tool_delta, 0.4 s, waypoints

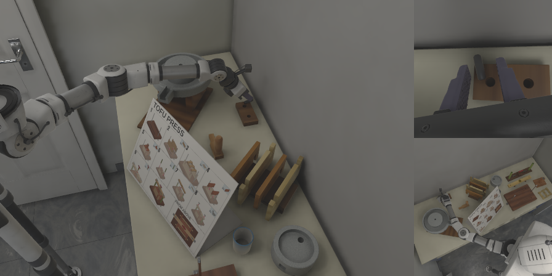R 159 939 1054, 57 78 28, 44 0 -90, 34. Base. Camera 1020, 0 75 66, 100 0 0

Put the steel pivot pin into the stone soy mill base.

R503487520505500495500 B500500500
